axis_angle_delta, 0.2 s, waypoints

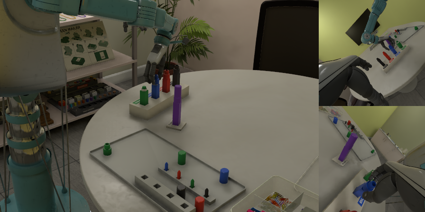R 469 -219 125, 0 1 -100, -95 -32 0, 36, tips 15 21 125, 21 72 125, 4 72 125. L 592 103 234, 4 -26 -97, -17 95 -26, 96, tips 15 12 123, 21 -106 124, 4 -106 125. Base. Camera -444 -1375 747, 56 69 -45, 78 -62 2

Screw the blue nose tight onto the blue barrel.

right position: 0.0 0.0 0.0; rotation: -0.18 -0.13 -0.97 0.6; gripper: 3.5; thumb: 0.0 0.2 0.0; index: 0.0 0.0 0.0; middle: 0.0 -0.1 0.0
left position: 0.0 0.0 0.0
base: 0.0 0.0 0.0
